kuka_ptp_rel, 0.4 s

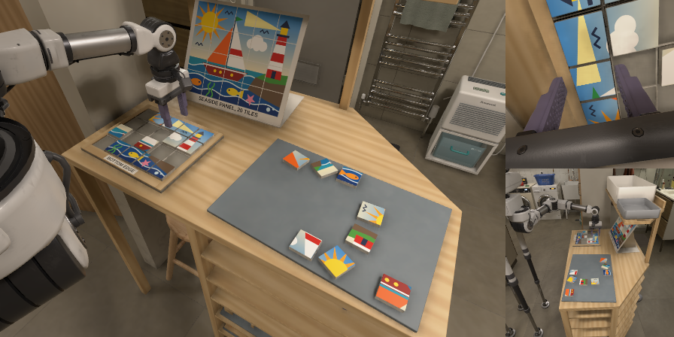R joints -72 96 99 87 83 80 78, 739 279 46, 1 0 -100, -100 4 -1, 54. Torso joints 629. Base. Camera 222 -266 539, 62 36 -69, 50 -87 -1

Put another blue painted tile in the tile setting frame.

PTP_REL {A1 5.95, A2 0.83, A3 -1.62, A4 7.93, A5 0.44, A6 0.69, A7 -14.00}
